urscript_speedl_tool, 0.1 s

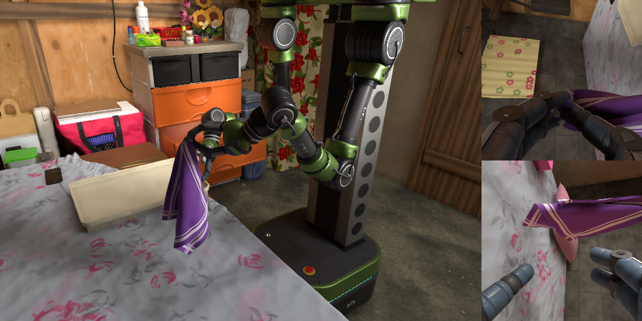R -134 491 1013, -14 20 -97, -6 -98 -19, 55, tips 0 -37 145, 12 35 146, -12 36 146. L -123 295 783, -97 11 23, 11 99 -2, 0, tips 0 6 144, 12 0 146, -12 -3 147. Base. Camera 1192, 0 41 91, 100 0 0

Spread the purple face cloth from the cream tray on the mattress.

speedl(in_tool([-0.026, -0.006, 0.052, -0.38, 0.30, 0.04]), a=5) # right
rq_move(142) # right
set_thumb([0.000, 0.000, 0.000]) # right
set_index([0.000, 0.000, 0.000]) # right
set_middle([0.000, 0.000, 0.000]) # right
speedl(in_tool([0.014, -0.002, -0.008, 0.09, 0.24, 0.00]), a=5) # left
rq_move(255) # left
set_thumb([0.000, 0.000, 0.000]) # left
set_index([0.000, 0.000, 0.000]) # left
set_middle([0.000, 0.000, 0.000]) # left
set_base([0.000, 0.000, 0.00])
